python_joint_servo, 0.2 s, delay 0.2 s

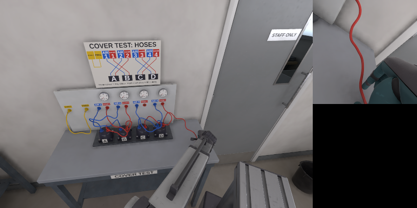R joints 100 77 73 28 -39 -41, 2 -657 885, 3 -12 -99, 26 -96 12, 12, tips 15 26 122, 15 69 123, 6 36 87, -9 31 78, -18 33 70. Torso joints 699. Base. Head -64 35. Camera -10 90 1696, 35 -74 -58, -90 -43 0
arm.servo_j([1.747, 1.337, 0.073, 0.484, -0.674, -0.720])
arm.gripper.move(0.012)
arm.move_thumb(0.015, 0.026, 0.122)
arm.move_index(0.015, 0.069, 0.123)
arm.move_middle(0.006, 0.036, 0.087)
arm.move_ring(-0.009, 0.031, 0.078)
arm.move_little(-0.018, 0.033, 0.070)
torso.move(0.699)
base.move(0.000, 0.000, 0.000)
head.move(-1.123, 0.615)

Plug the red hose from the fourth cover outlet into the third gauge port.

arm.servo_j([1.755, 1.441, 0.057, 0.438, -0.771, -0.663])
arm.move_little(-0.018, 0.033, 0.071)
